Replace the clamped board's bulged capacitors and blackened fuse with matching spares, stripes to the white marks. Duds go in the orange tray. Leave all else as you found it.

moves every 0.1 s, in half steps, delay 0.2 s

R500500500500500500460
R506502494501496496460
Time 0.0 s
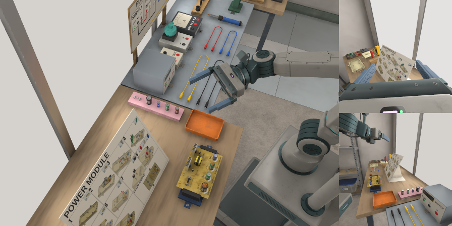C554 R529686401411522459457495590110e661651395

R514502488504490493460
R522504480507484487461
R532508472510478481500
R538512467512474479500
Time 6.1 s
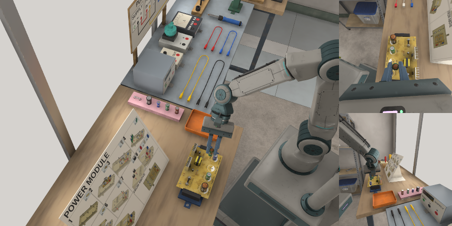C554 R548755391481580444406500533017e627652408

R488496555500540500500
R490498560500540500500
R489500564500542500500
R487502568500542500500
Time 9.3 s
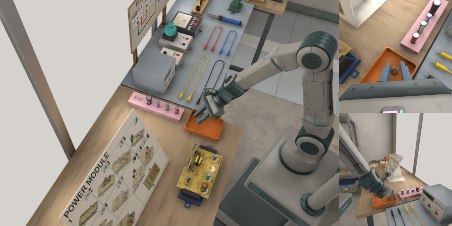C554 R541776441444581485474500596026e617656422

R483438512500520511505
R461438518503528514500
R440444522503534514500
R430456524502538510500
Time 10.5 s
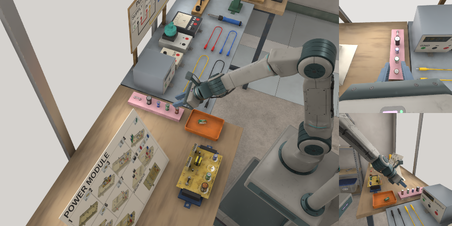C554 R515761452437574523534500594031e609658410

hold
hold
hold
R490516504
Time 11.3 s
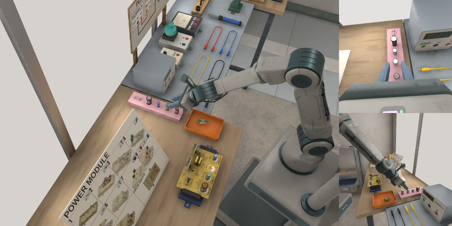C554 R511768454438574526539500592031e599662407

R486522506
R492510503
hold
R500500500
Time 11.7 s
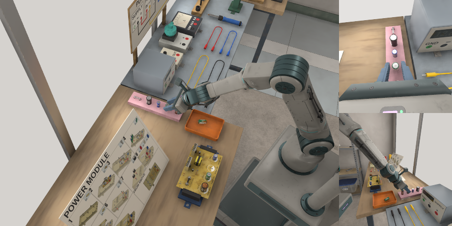C554 R508774456438574526539500592031e593666406

R503500500500502500469
hold
hold
hold
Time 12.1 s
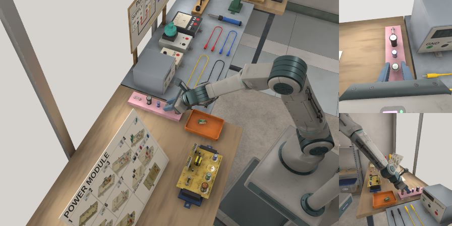C554 R507774456438574527539500592017e593666406

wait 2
R500488500
R500474500
R501458499
R503446494501502501500
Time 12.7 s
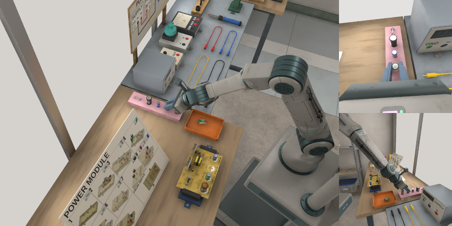C554 R507771456438574527540500592017e595665407

R512428481501506501500
R523418464501508501500
R534422447501510501500
R541436431500510500500
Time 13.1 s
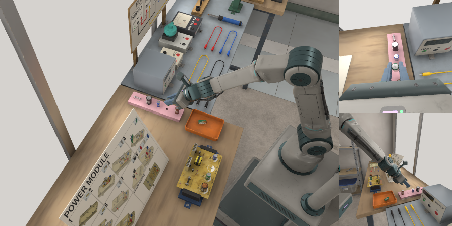C554 R510757452439573530543499590017e608658409

R548452418500510500500
R553464415500510500500
R555476411500510500500
R555484411500508500500
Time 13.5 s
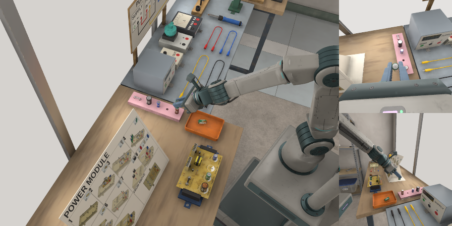C554 R519746436440573534549500587017e624652402

R556494410500508500500
R555500408499508499500
R555508408499508499500
R553514410499508499500
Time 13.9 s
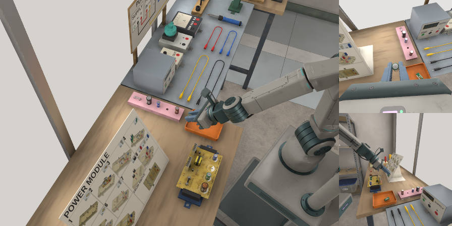C554 R530744417442573537554500584017e635650400

R555524411500506497500
R553530413500506497500
R551542416499506499500
R548552421499506499500
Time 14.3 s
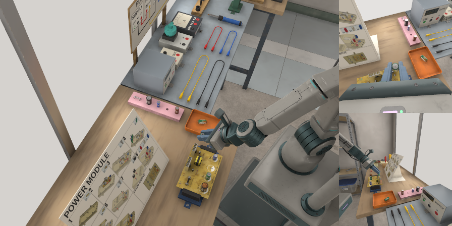C554 R541748398445573540559500581017e638650398

R538560437499504499500
R527562454
R515554476499502499500
R507540490e473510471
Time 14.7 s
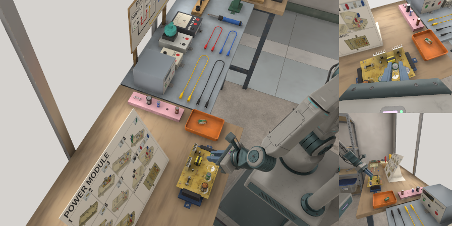C554 R549760384446574541561500579017e630651392

R503520497500502500500
R501506499
hold
hold
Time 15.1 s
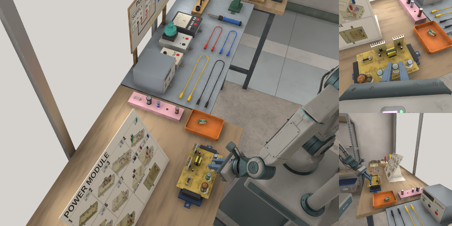C554 R550766383447574542562500578017e626653388

hold
R499502501
R499506501
R499508501
R499510501
R500508500
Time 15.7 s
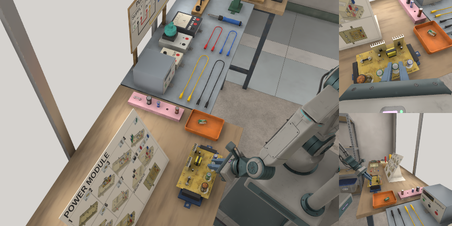C554 R550766383447574542562500578017e625653387

R500508500
hold
hold
hold
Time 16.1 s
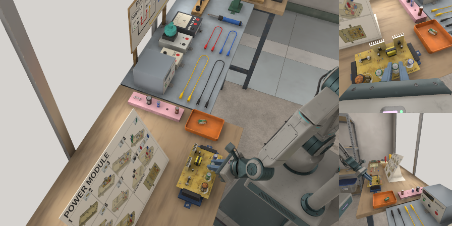C554 R550768383447574542562500578017e624653386

R499506501
R497512503
R497516503
R494520503
R496520504
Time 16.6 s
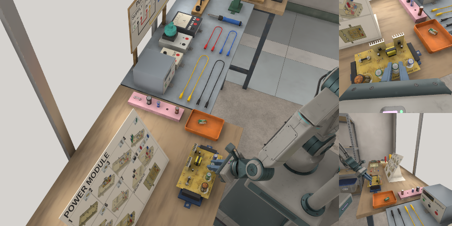C554 R550768383447573542562500578017e623653386

R494522506
hold
hold
R497516503
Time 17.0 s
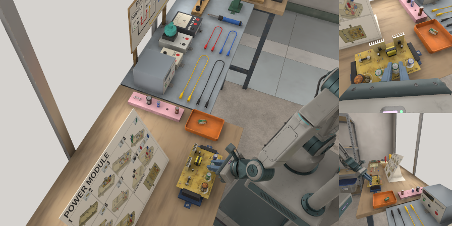C554 R550768383446573542562500579017e623654386

R499510501
R499504501
R500498500
hold
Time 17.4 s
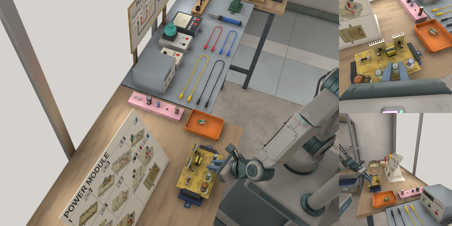C554 R550768383446573542562500578017e624654386

hold
R500500500500500500500
hold
hold
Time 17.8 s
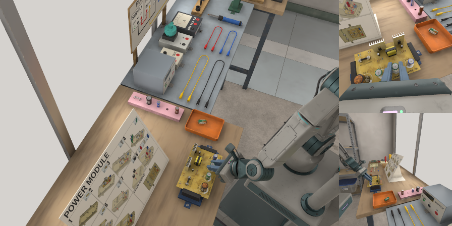C554 R550768383447573542562500578017e624654386

hold
R500500500500500500510
R500500500500500500509
hold
hold
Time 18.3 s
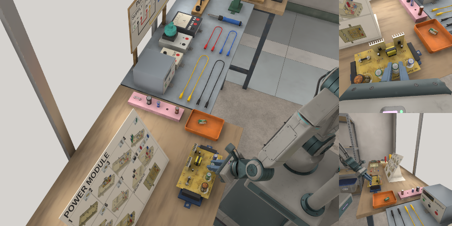C554 R550768383446573542562500578027e624654386

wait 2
R506484497
R508466494499498499500
R512450487496498496500
R514446477493498493512
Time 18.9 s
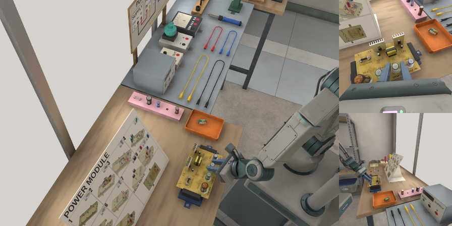C554 R550766382447573542562500579026e627652388

R512442456490494493500
R507442435490490493500
R500456417494488494500
R490478413500486497500
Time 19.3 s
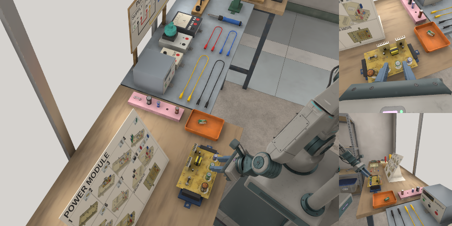C554 R552755376448578536559502581038e636650394

R482506427504486501500
R476528452507486504500
R478534476504490504500
R484530493503492503500
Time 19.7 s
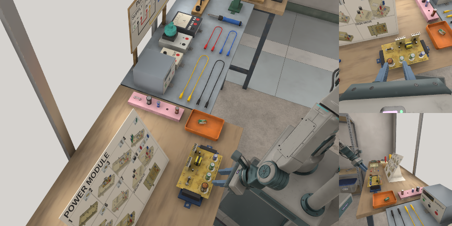C554 R550752360446578531551501586038e630652388

R493516502
hold
hold
R492518506
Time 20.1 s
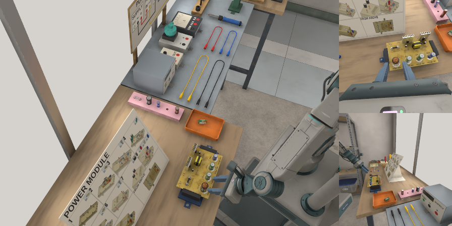C554 R547757358443577530547500588038e627653385

R482536510501500501500
R476544513
R478540512
R482532510499500501500
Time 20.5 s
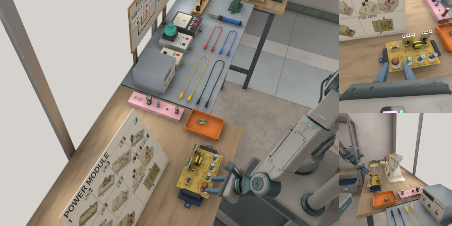C554 R544762359443576531547500588038e622654383

R485524507
R493512504
hold
hold
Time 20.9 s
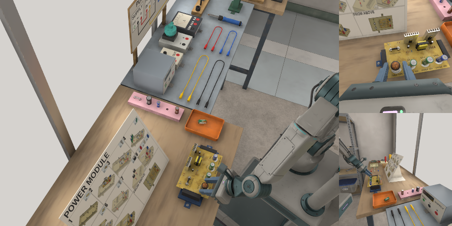C554 R541768361443576531547500588038e618656380

R500500500500500500462
R500500500
hold
hold
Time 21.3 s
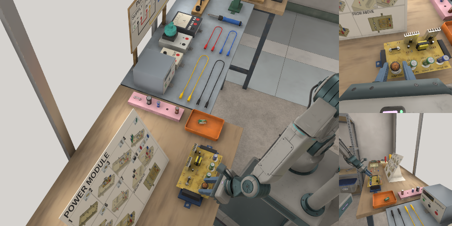C554 R541768361443576531547500588024e618656380

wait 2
R500492500
R500484500
R503476500
R501474501501502501500
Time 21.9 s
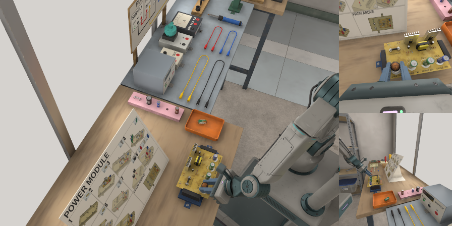C554 R541767361443576531547500588023e619656381

R499464504504510501500
R500456511507518504500
R505446527510528504500
R509442542511534505500
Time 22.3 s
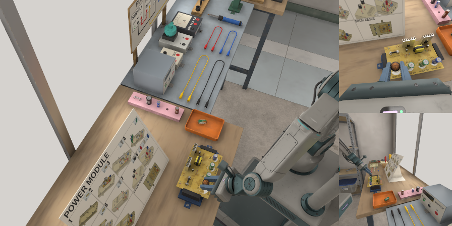C554 R541759362444574536553499585023e622655383

R511448561511538503500
R513460573510540501500
R514476580507540501500
R516486582504540501500
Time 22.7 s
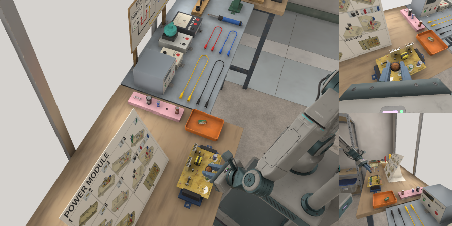C554 R543749374455570555573494568023e624654385

R517496586501540499500
R516502587499540499500
R517510589497540500500
R519516590496540501500
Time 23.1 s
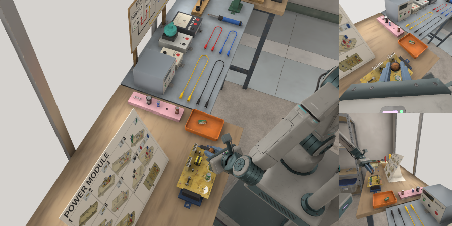C554 R547748391472569566589493544023e624653388

R519526596494540503500
R518532600493538504500
R519542601492536503500e482506510
R519548599492534503500e475508506
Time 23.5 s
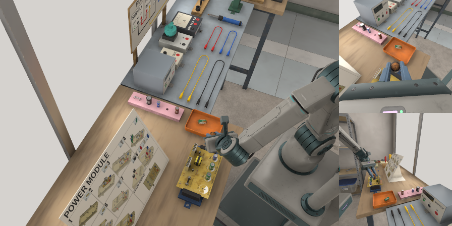C554 R551753411490572569598496517023e621653391

R516554587493528504500
R513556570496522504500
R509550545497516503500
R505538524499512501500
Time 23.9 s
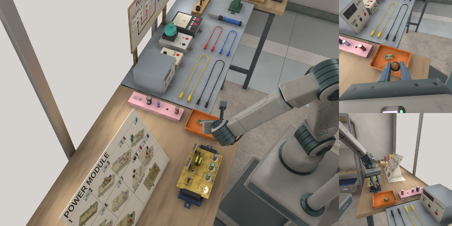C554 R555764430503575566600500496023e614656393

R503522508499506501500
hold
hold
hold
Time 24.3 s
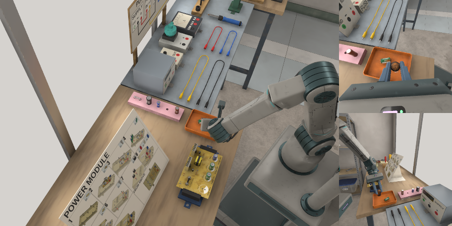C554 R556769433506576565600500491023e610657392

R499512501
R499524501
R500530500
R500526500
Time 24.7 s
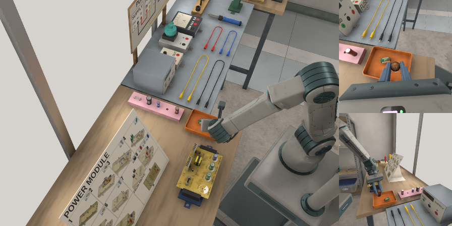C554 R556771433506576565600500491023e608658392

R500520500
R500514500500500500510
R500508500500500500509
hold
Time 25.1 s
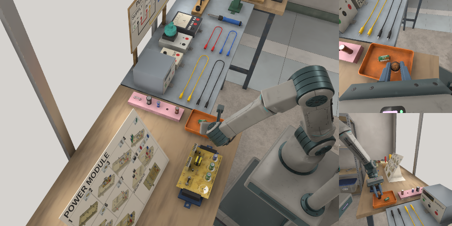C554 R556776433506576565600500491034e604660391

R501500501
hold
hold
hold
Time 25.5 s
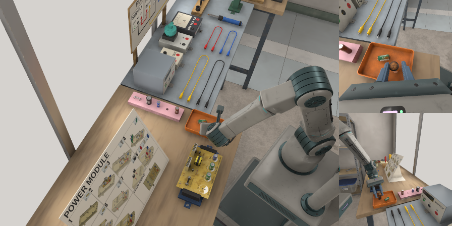C554 R556776433506576565600500491032e604660391

R500496500
R500482494
R498464490500498500500
R493444487499488499500
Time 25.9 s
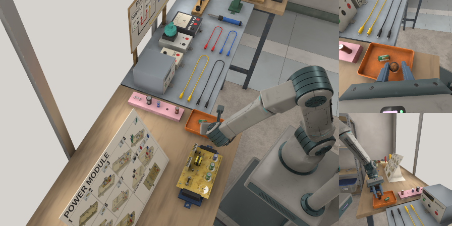C554 R556775432506576565600500491032e605660391

R484430488500478497506
R466424498500468497500
R448426511500464497500
R434438528500462497500
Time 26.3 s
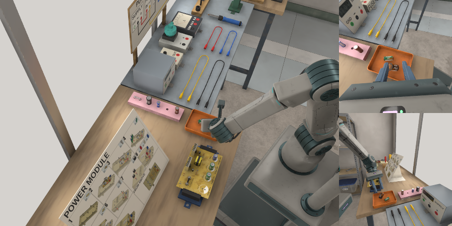C554 R552761430497576565600499505038e616655394

R424452535500460497500
R422466541501458496500
R419474544503458497500
R420484545503460500500
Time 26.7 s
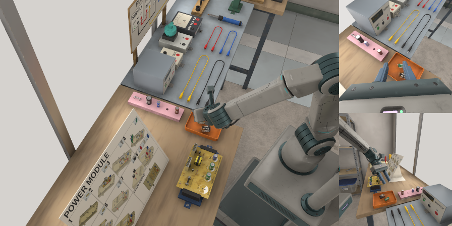C554 R537751437481576562594496533038e619654398

R420492545501460501500
R420498545503460503500
R420506545501460504500
R422514544501460504500
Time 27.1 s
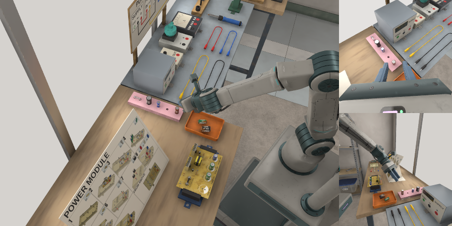C554 R521748447465575556581495559038e614655401

R424520541500460506500
R426530537500460508500
R430538535500460508500
R438544527499462507500
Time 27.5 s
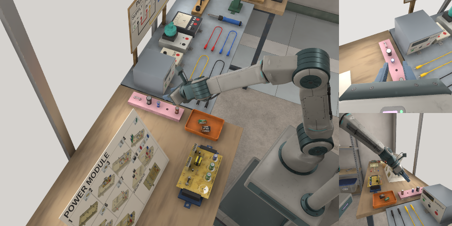C554 R505752456448573544561496579038e605659408

R451544519497468509500
R468538511499476507500
R479528505499484504500
R490514502499490501500
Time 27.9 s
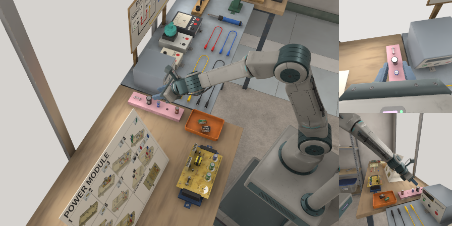C554 R495761461436571530542499591038e597665417

hold
R501500499499500501500
hold
hold
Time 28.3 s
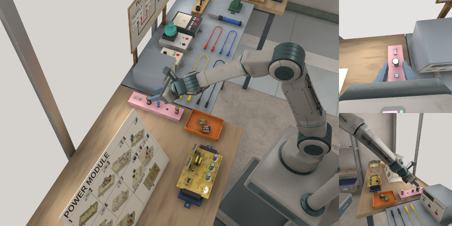C554 R494763462434570527538500593038e596666419

hold
R489518506
R478534509501500499500
R471544510
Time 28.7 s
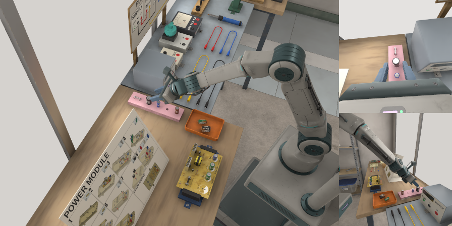C554 R493763462434570527538500592038e594667418

R473538510
R479532510
R485524507
R493510504
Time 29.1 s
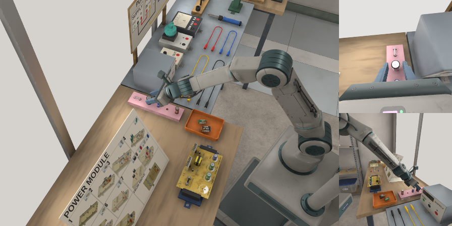C554 R488772464434570527538500592038e586673418

hold
R500500500
R500500500500500500462
hold
hold
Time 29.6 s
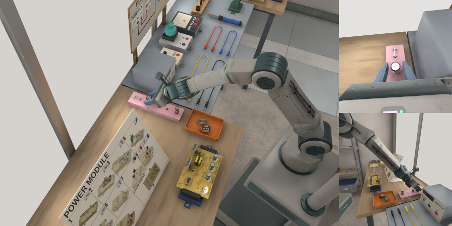C554 R487773465434570527538500592038e584675418

hold
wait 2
R500488500
R500474500501498501500
R501464499500492503500
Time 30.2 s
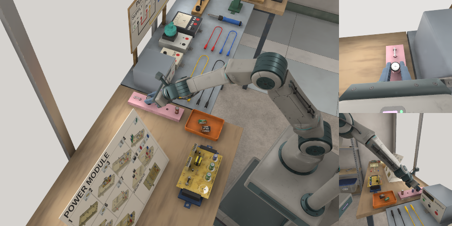C554 R486773464434570527538500592023e585674418

R501462490500484506500
R505460483502474507500e548480557
R508458469502464510500e557482571
R512460464500460511500e559486574
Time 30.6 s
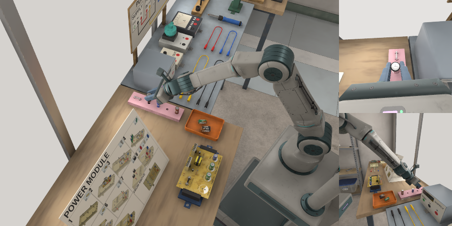C554 R487765462430568521528500596023e592670426

R516464457497460511500e555492561
R516468452497460511500e545494543
R520474450499460510500
R522476449497460509500
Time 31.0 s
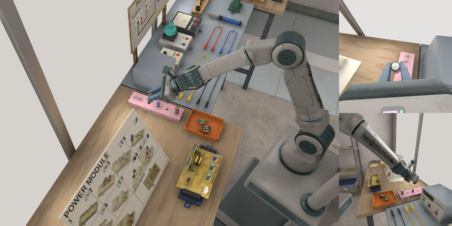C554 R490757454422562500500501600023e604668437

R523478447495460509500
R523480447495458509500
R523482447496460507500
R523484447496460507500
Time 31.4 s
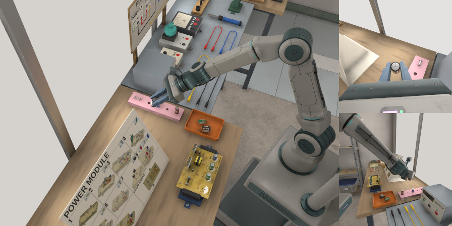C554 R494753443421557475472502596023e608666439

R526484447496460507500
R527484449494460506500
R529484447496460504500
R529488444497458503500
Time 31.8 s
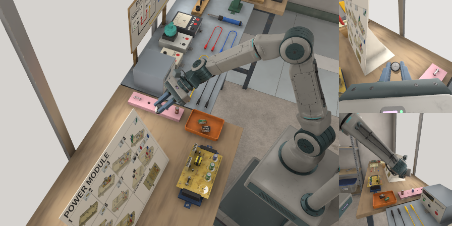C554 R499749432429552452445503584023e608666440

R530490446496458501500
R530490446496458501500
R531488447496460501500
R533490446499460501500
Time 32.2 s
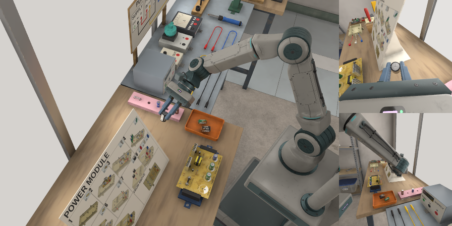C554 R505747421446550432423503564023e607668441

R533492446499458501500
R533494446499458501500
R530494451500462500500
R521496467500476500500
